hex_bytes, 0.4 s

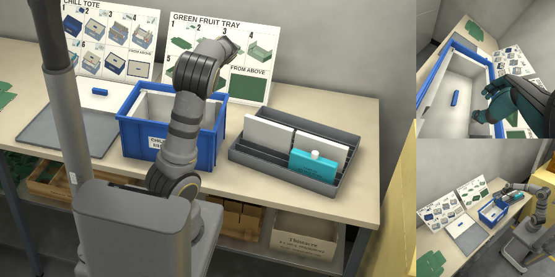R -29 809 1194, 0 100 -3, -71 2 71, 36, tips 12 15 105, 18 64 106, 4 63 105. Base. Camera 1885, 1 63 77, 100 -2 0

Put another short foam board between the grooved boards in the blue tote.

4AE39680F7DC80BC748FD800800800800800800800800800800800800
